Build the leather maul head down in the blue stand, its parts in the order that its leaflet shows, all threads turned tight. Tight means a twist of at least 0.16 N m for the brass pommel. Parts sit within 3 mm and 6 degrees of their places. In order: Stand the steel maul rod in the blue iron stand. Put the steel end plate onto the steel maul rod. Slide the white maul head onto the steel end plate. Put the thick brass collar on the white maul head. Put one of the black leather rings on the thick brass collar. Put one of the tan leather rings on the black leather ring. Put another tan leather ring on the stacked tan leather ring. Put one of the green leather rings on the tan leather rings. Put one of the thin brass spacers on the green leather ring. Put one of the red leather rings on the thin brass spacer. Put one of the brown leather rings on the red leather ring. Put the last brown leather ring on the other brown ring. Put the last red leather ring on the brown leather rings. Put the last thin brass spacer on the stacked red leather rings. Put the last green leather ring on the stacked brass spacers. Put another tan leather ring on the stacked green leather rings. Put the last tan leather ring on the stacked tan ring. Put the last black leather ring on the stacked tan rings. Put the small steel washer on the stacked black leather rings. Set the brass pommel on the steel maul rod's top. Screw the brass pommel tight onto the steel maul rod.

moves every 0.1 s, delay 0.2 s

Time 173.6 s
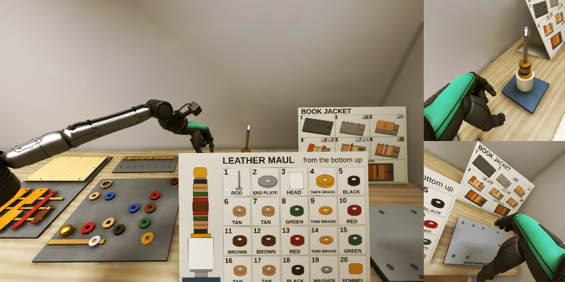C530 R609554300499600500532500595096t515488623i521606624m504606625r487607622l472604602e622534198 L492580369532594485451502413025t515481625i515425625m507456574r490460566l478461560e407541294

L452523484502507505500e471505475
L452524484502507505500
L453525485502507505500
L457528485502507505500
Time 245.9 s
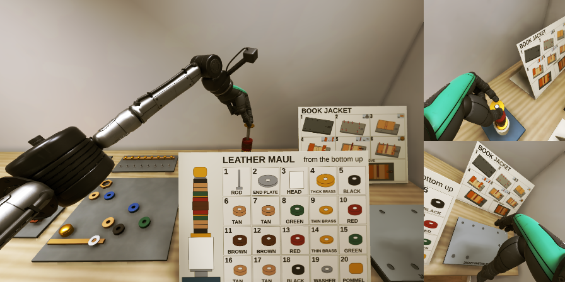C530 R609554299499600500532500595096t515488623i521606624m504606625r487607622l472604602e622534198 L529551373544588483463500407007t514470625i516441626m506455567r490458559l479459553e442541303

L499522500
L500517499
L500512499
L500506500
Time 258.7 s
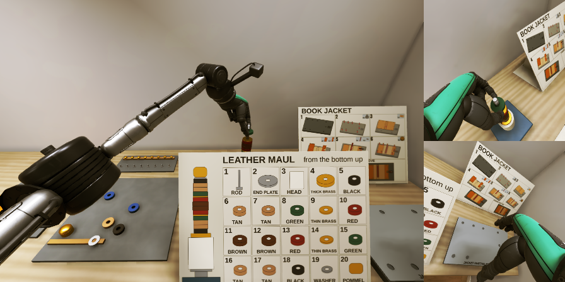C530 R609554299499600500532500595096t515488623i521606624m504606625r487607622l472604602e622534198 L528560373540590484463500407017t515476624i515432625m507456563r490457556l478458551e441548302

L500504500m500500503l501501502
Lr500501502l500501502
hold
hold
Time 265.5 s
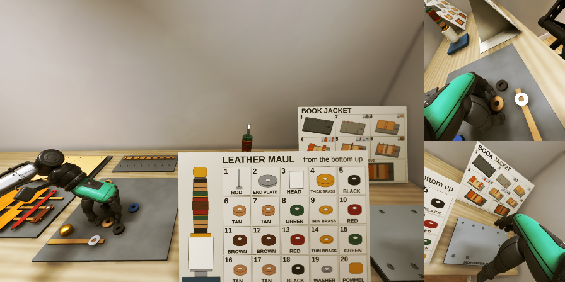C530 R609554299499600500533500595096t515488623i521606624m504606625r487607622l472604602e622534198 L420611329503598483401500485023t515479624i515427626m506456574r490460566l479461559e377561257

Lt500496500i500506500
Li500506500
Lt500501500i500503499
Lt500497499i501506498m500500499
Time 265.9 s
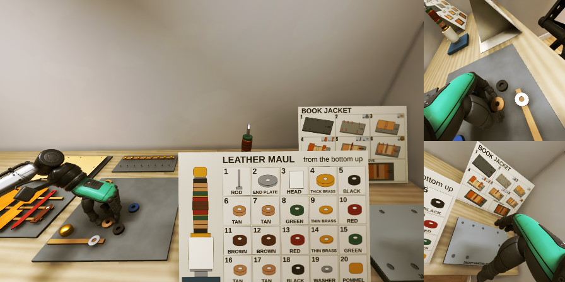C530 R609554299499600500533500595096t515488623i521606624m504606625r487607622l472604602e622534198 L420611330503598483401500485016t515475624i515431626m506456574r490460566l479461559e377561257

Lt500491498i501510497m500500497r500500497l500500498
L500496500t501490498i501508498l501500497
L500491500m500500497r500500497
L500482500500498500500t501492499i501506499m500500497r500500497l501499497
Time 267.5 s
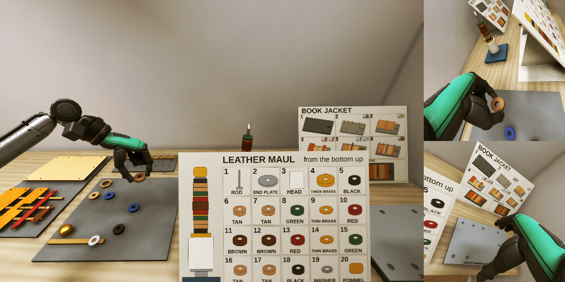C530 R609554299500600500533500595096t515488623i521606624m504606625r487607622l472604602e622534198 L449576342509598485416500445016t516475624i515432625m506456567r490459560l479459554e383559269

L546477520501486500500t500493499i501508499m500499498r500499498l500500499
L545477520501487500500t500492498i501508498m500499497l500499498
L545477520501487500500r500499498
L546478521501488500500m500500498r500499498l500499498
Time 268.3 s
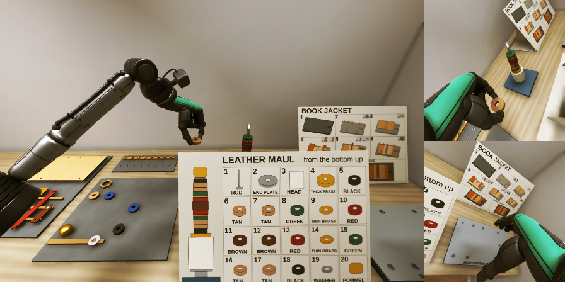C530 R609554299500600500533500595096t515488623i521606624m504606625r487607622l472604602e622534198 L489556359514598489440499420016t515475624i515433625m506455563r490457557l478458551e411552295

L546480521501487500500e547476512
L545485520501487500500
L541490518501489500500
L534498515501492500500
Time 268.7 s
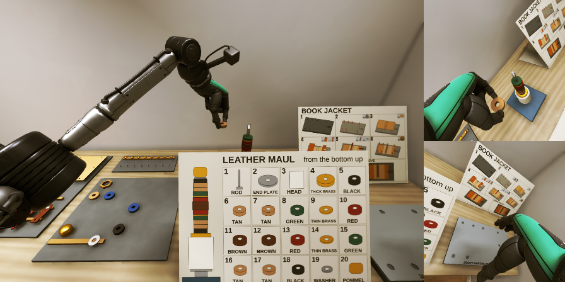C530 R609554299500600500533500595096t515488623i521606624m504606625r487607622l472604602e622534198 L511547369515598492457499410016t515475624i515433625m506455563r490457556l478458551e435539302

L525506512
L515508508
L505505504t501493499i500506499
Lt501496500i500503500m500500501r500500501l501501501
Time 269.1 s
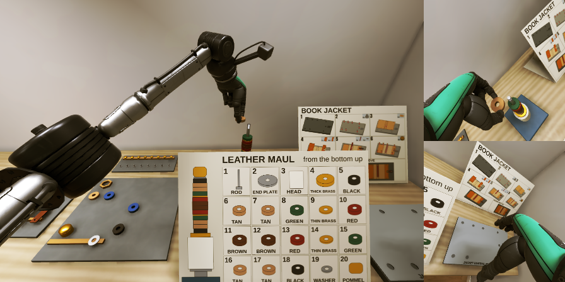C530 R609554299499600500533500595096t515488623i521606624m504606625r487607622l472604602e622534198 L522547374515599493463500407016t515475624i515433625m506455563r490457556l478458551e446535303

Lm500500502r500501502l501501502
Li501504499m500501503r500501503l501501502
L500500500t501497499m500501503l500501502
hold
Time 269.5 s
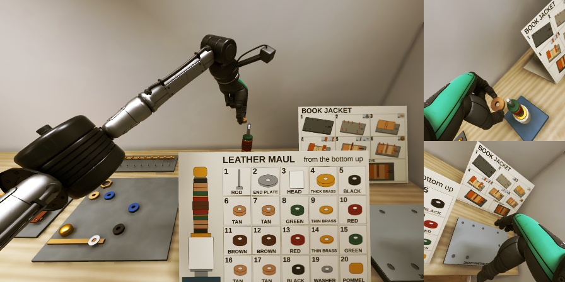C530 R609554299499600500532500595096t515488623i521606624m504606625r487607622l472604602e622534198 L523548374516599494463500407016t515475624i515432626m506456565r490458558l479459553e448536302

L502500499
L504500499
L505500498
L506500498
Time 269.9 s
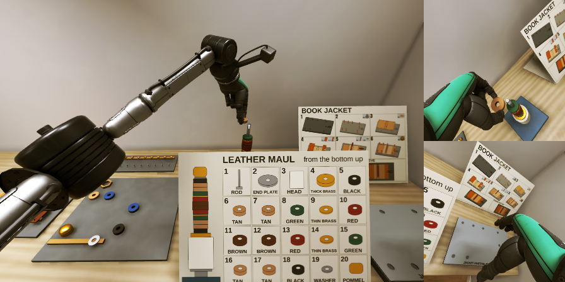C530 R609554299499600500533500595096t515488623i521606624m504606625r487607622l472604602e622534198 L524548374516599494463500407016t516475624i515433625m506457567r490458560l478460554e449536302

L506500498
L505500498
L505499498
L505499498
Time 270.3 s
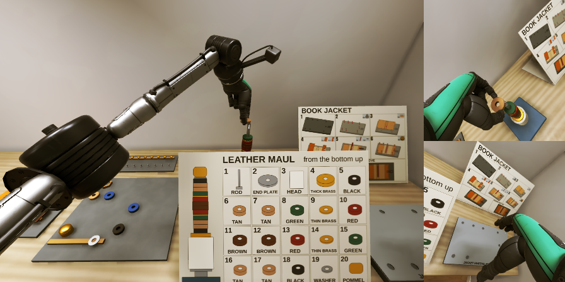C530 R609554299499600500533500595096t515488623i521606624m504606625r487607622l472604602e622534198 L526548373516599494463500407016t516475624i515433625m506457567r490458560l478460554e450535302

L505500499
L505500499
L503501499
L501501499500499499500
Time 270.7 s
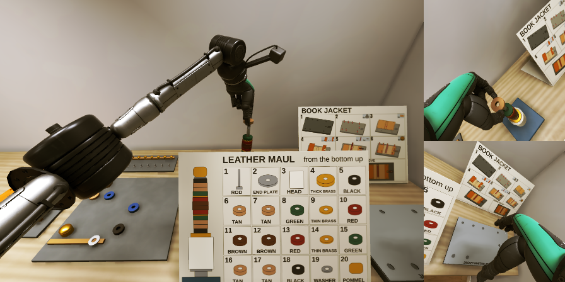C530 R609554299499600500533500595096t515488623i521606624m504606625r487607622l472604602e622534198 L528549373516599494463500407016t516475624i515433625m506457567r490458560l478460554e452535302

L500503500
L500505500
L500506500t499496499m500500501r500500501l501500501
L500506500
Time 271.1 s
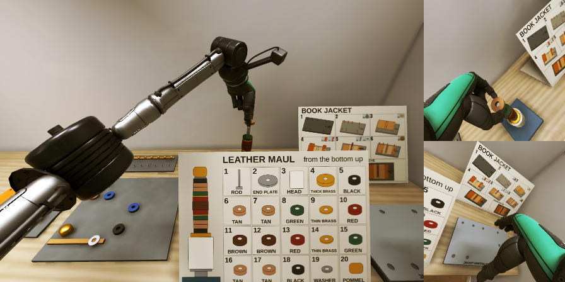C530 R609554299499600500532500595096t515488623i521606624m504606625r487607622l472604602e622534198 L529550373517598494464500407016t516475624i515433625m506457567r490458560l478460554e452536302

L500505499
L499505499
L499503500
hold
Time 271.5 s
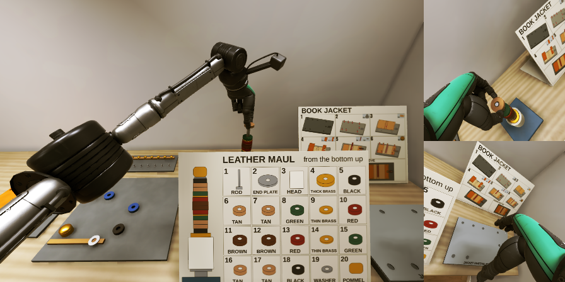C530 R609554299499600500532500595096t515488623i521606624m504606625r487607622l472604602e622534198 L529552372517598494464500407015t515475624i515432625m506457567r490458561l479460555e451537302

hold
hold
L499505500497500494500
L498511500495500488500
L496514501494500485500
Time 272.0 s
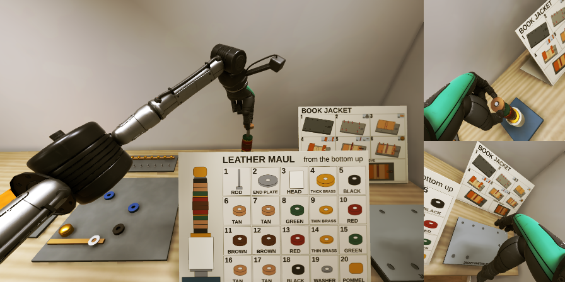C530 R609554299499600500533500595096t515488623i521606624m504606625r487607622l472604602e622534198 L529553373517598494464500407015t515475624i515432625m506457567r490458561l479460555e451538302

L496513501495500485500e482520500
L497513501495500487500t501496500
L498511500496500490500
L500507499
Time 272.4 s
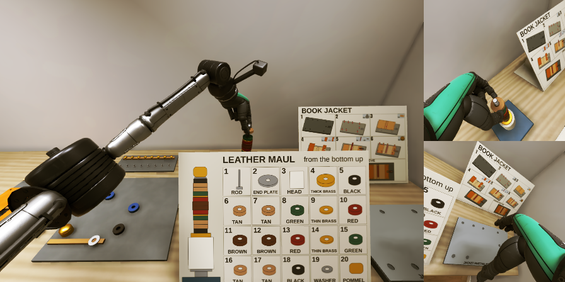C530 R609554299499600500532500595096t515488623i521606624m504606625r487607622l472604602e622534198 L528558373535593486464500407015t515475624i515432625m506457567r490458561l479460555e445546302

L500502500500500498500
L500500500
hold
hold
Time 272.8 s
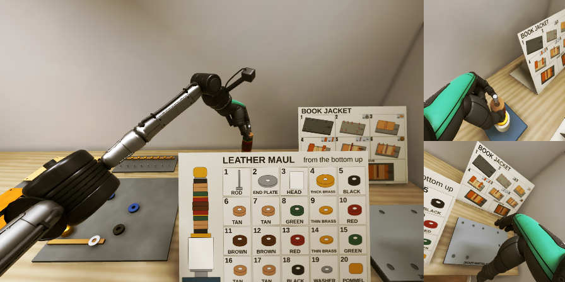C530 R609554299499600500533500595096t515488623i521606624m504606625r487607622l472604602e622534198 L528561373544588483464500407015t515475624i515432625m506457568r490458561l479460555e442551302

hold
Lt500498500i500502500
Lt499500500i500501500
Lt500501500i500499500
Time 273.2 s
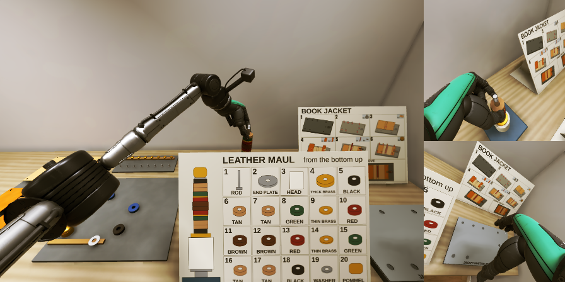C530 R609554299499600500533500595096t515488623i521606624m504606625r487607622l472604602e622534198 L528561373544588483464500407016t515475624i515432625m506457568r490458561l479460555e442551302

Lt500502500i500498500
Lt500502500i500498500
Lt500503500i500497500
Lt500503500i500496500m500500502r500500502l500500502
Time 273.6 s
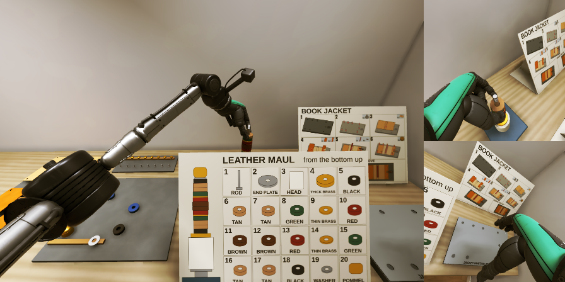C530 R609554299499600500533500595096t515488623i521606624m504606625r487607622l472604602e622534198 L528561373544588483464500407018t515477624i515430626m506457568r490458561l479460555e442551302

Lm500500505r500502503l500501503
Lm500500505r500502503
Lm500500504r500501503l500501502
Ll500500502
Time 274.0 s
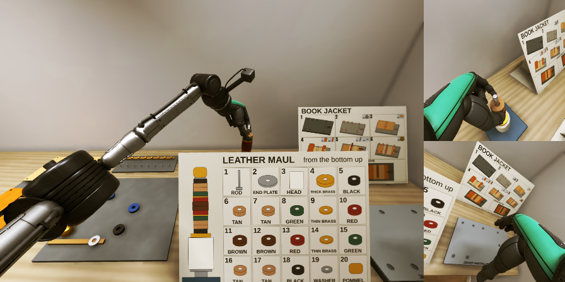C530 R609554299499600500533500595096t515488623i521606624m504606625r487607622l472604602e622534198 L528561373544588483464500407023t515480624i515426626m506457572r490460563l479461558e442551302

L500499500
L494496502
L483491506r500500501
L469491508500501500500
L457494506501502501500
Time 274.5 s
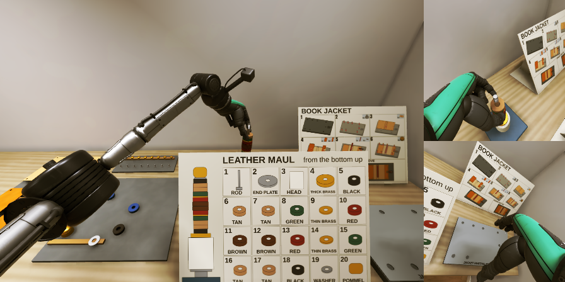C530 R609554299499600500532500595096t515488623i521606624m504606625r487607622l472604602e622534198 L527560373544588483464500407024t515480624i515426626m506457574r490460565l478461559e441550302

L451502501501503502500
L450509495501503503500
L450516491501504503500e460513489
L450517490502505503500
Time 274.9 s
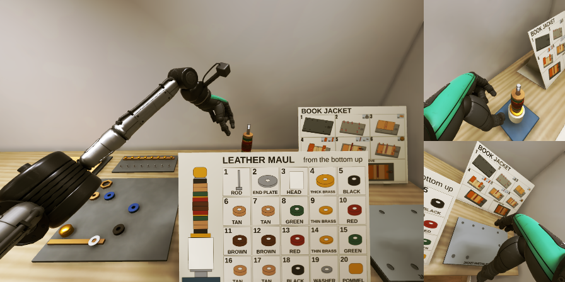C530 R609554299499600500532500595096t515488623i521606624m504606625r487607622l472604602e622534198 L508559375541589484461501408024t515480624i515426626m506457574r490460566l478461560e428553300

L449517491502505504500
L450516491501505504500
L450516490501505503500
L450517490501505503500
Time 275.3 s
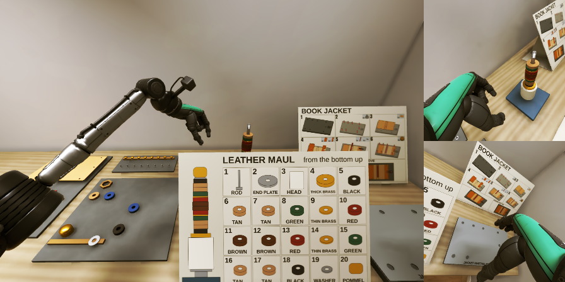C530 R609554299499600500532500595096t515488623i521606624m504606625r487607622l472604602e622534198 L489565372536592484456502410024t515480624i515426626m506457574r490460566l479461560e415557296

L449517490502504504500
L450516491502504504500
L450516491501505503500e474501479
L450516491501505503500
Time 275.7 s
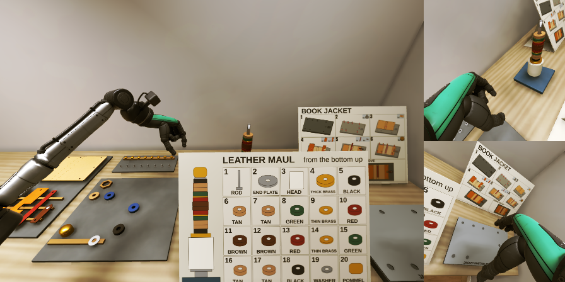C530 R609554299499600500532500595096t515488623i521606624m504606625r487607622l472604602e622534198 L465573368530594485450502413024t515480624i515426626m506457574r490460566l479461560e399562285

L450517490501504504500
L450517490502504504500
L450516490502505503500
L450516490501505503500
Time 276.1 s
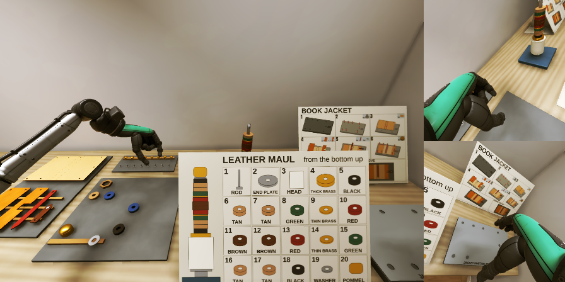C530 R609554299499600500532500595096t515488623i521606624m504606625r487607622l472604602e622534198 L444580364524596485444502417024t515480624i515426626m506457574r490460566l479461560e389562275

L450517490501504503500
L450518491501503503500
L451520491501504503500
L452521491502504503500
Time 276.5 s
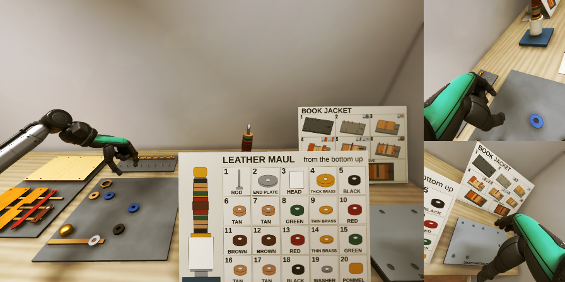C530 R609554299499600500532500595096t515488623i521606624m504606625r487607622l472604602e622534198 L425587360520597487440501420024t515480624i515426626m506457574r490460566l479461560e384561269

L455524491502504503500e492497488
L459526492501503503500
L467525493501502502500
L477523495
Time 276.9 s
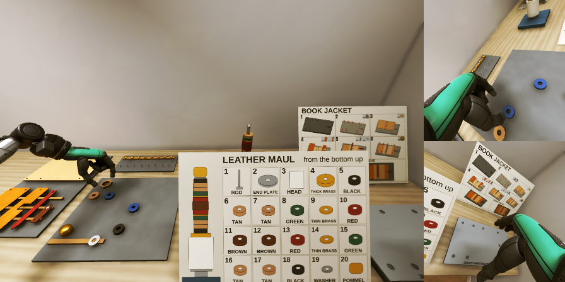C530 R609554299499600500532500595096t515488623i521606624m504606625r487607622l472604602e622534198 L404596357515598488435501424024t515480624i515426626m506457574r490460566l479461560e380561263

L487516497
L495508499
hold
hold
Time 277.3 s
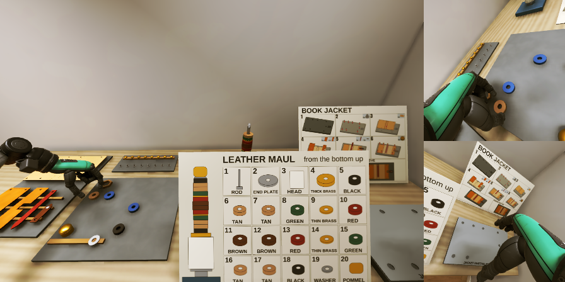C530 R609554299499600500533500595096t515488623i521606624m504606625r487607622l472604602e622534198 L393606355514598489434501425024t515480624i515426626m506457574r490460566l479461560e380562262

hold
L500500501
L500501501499500501500
L501503501
L501504501
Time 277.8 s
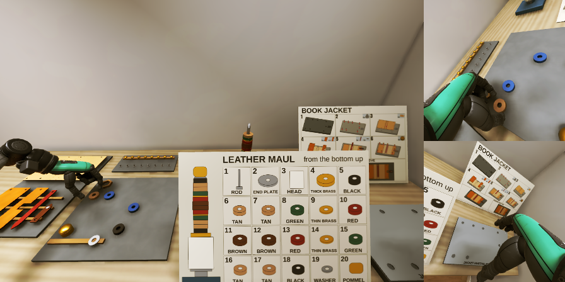C530 R609554299499600500532500595096t515488623i521606624m504606625r487607622l472604602e622534198 L393606355513599489434500425024t515480624i515426626m506457574r490460566l479461560e380562262

L500505500
L500505500
L500504500
L500504500
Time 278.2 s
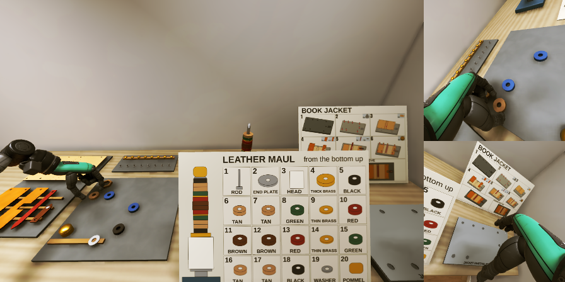C530 R609554299499600500532500595096t515488623i521606624m504606625r487607622l472604602e622534198 L393608355512599488434499425024t515480624i515426626m506457574r490460566l479461560e381563263

L500504500
L500504500
L500503500
L500503500
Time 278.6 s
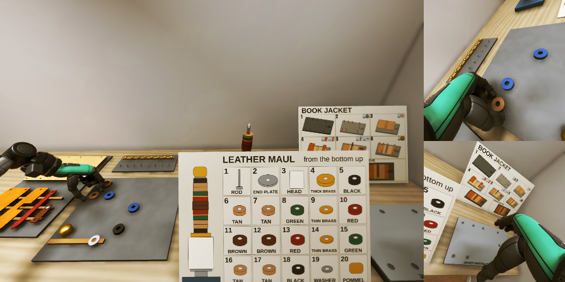C530 R609554299499600500532500595096t515488623i521606624m504606625r487607622l472604602e622534198 L393610355512599488434499425024t515480624i515426626m506457574r490460566l479461560e381563263

L500500500
hold
hold
hold
hold
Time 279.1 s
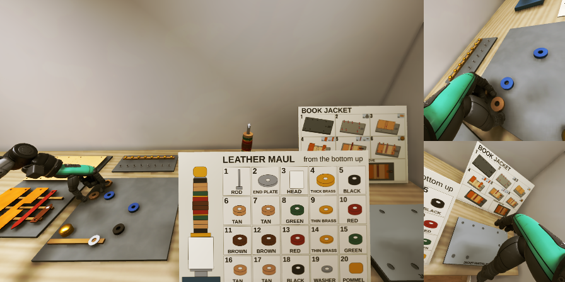C530 R609554299499600500532500595096t515488623i521606624m504606625r487607622l472604602e622534198 L393611356512599488434499425023t515480624i515426626m506457574r490460566l479461560e381564263

hold
Lt500498500i499502500
Lt500495500i500506500
Lt500495500
L500500499t500495500i500506500
Lt500496500i500506500
Lt500499500i500503500
Lt500496499i501507498m500500499r500500499l500500499
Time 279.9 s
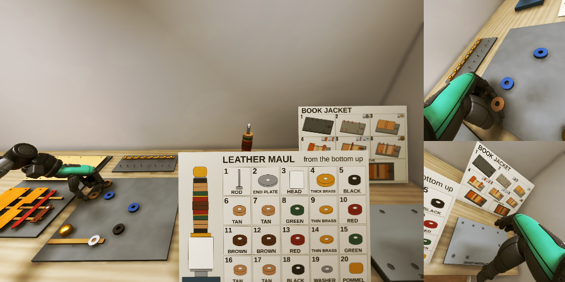C530 R609554299499600500532500595096t515488623i521606624m504606625r487607622l472604602e622534198 L393611355512599488434499425016t515475625i515431626m506457574r490460566l479461560e381563263

Lt500491498i501510497m500500497r500500497l501500497
Lt501491498
L500495500t501489498m500500497r500500497l501499497
L500488500m500500497r500500497
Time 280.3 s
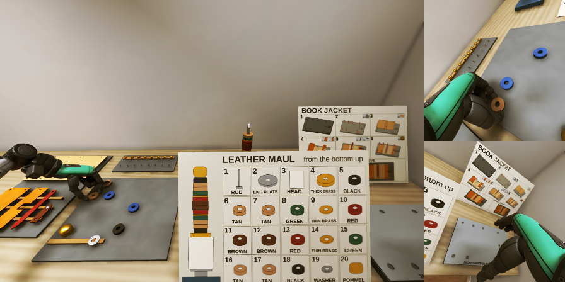C530 R609554299499600500532500595096t515488623i521606624m504606625r487607622l472604602e622534198 L393611355512599488434499425015t515475625i515433625m506457572r490460564l479461558e381563262

L500479500t501490498m500500497r500500497l500500498
L501471500500499500500i501509498m500500497r500500497l500500498
L508463502500497500500
L518459503500495500500m500500497r500499497l500499498
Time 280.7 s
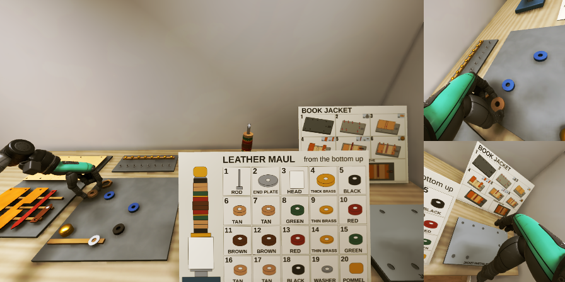C530 R609554299499600500532500595096t515488623i521606624m504606625r487607622l472604602e622534198 L393606355512599488434499425014t515474625i515433625m506457569r490460561l479460555e380562262

L531461505500495500500
L542467506500495500500
L549473508500496499500m500499498r499499499l500499498
L551476508500497499500
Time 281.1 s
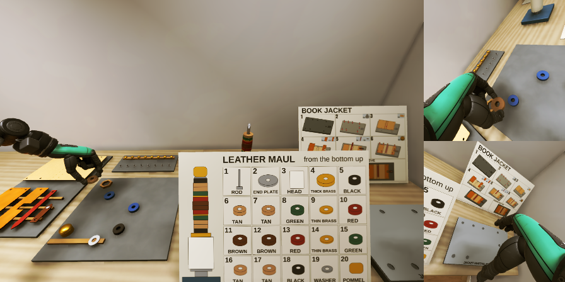C530 R609554299500600500533500595096t515488623i521606624m504606625r487607622l472604602e622534198 L400590356513599489439499421014t515474625i515433625m506457565r491460558l479459553e379558263

L552478508500497500500e510499517
L552479508500496500500t500491498m500499499r500499499
L552480508500496500500
L552480508501496499500
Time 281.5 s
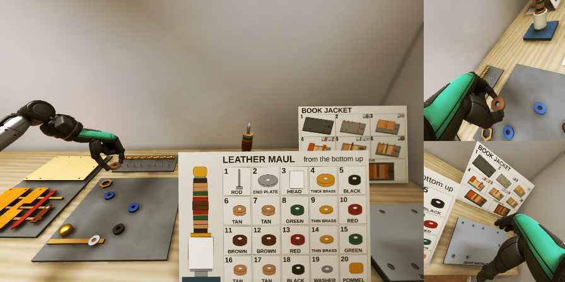C530 R609554299500600500533500595096t515488623i521606624m504606625r487607622l472604602e622534198 L422579359514598489443499418015t515474625i515433625m506456563r490459557l478458551e383558268

L552480508501496499500
L551480507500496500500
L552479507500496500500
L552479508501496500500
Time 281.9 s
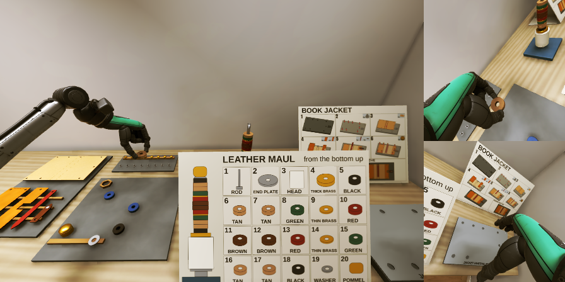C530 R609554299500600500533500595096t515488623i521606624m504606625r487607622l472604602e622534198 L447570363515598491448500414015t515474625i515433625m506455563r490458556l478458551e393558281

L552480508501496500500e529489525
L552480508500496500500e531486524
L551479507500497500500
L552479507501497500500
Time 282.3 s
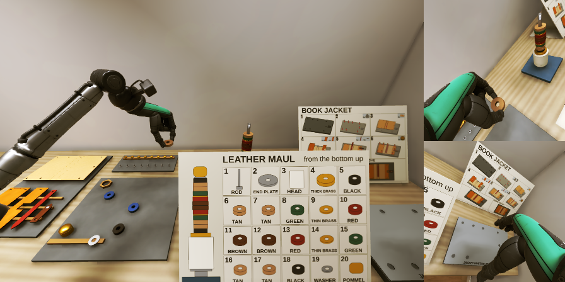C530 R609554299500600500533500595096t515488623i521606624m504606625r487607622l472604602e622534198 L469561366515598492454500411015t515474625i515433625m506455563r490458556l478458551e406553292

L552480508501497500500
L552481508501497499500
L552481507501497499500
L553482507501497500500
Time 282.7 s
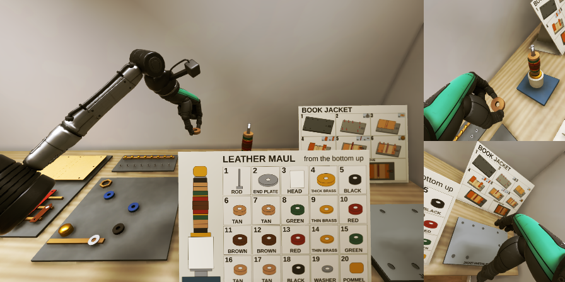C530 R609553299500600500533500595096t515488623i521606624m504606625r487607622l472604602e622534198 L491552369515598492457499410015t515474625i515433625m506455563r490458556l478458551e423546300

L551486507500496500500
L548492507500496500500
L538500506
L526506504
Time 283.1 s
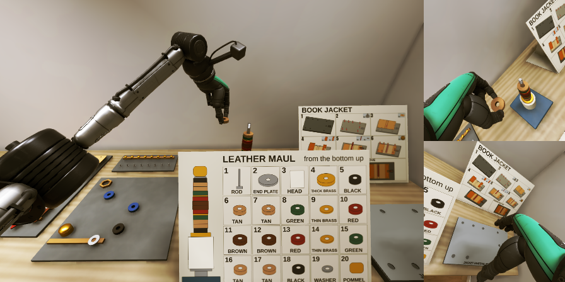C530 R609553299500600500533500595096t515488623i521606624m504606625r487607622l472604602e622534198 L513546372516598492462499408015t515474625i515433625m506455563r490458556l478458551e443538303

L513506502
L504502501
hold
hold
